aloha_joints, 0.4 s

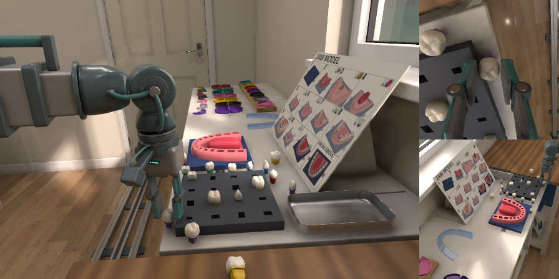R joints 73 86 24 22 0 -86 -59, 200 -482 40, 0 0 -100, 23 97 0, 26. Torso joints 610. Base. Camera -227 -573 338, 93 1 -36, -1 -100 -6
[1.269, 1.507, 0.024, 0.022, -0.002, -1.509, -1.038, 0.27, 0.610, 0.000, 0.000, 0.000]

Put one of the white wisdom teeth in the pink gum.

[1.269, 1.507, 0.024, 0.022, -0.002, -1.509, -1.039, 0.00, 0.610, 0.000, 0.000, 0.000]
